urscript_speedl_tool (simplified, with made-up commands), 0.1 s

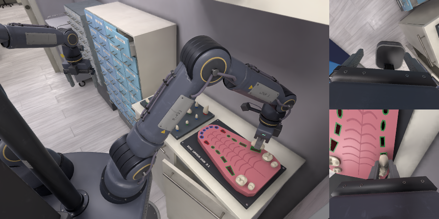R 338 599 459, 1 100 0, 56 0 83, 23. L -405 499 761, 0 100 0, 99 0 -11, 110. Base. Camera 1454, -3 66 75, 100 4 0

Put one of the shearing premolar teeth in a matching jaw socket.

right: speedl(in_tool([0.000, 0.000, 0.000, 0.00, 0.00, 0.00]), a=5)
right: rq_move(255)
left: speedl(in_tool([0.000, 0.000, 0.000, 0.00, 0.00, 0.00]), a=5)
left: rq_move(0)
set_base([0.000, 0.000, 0.00])
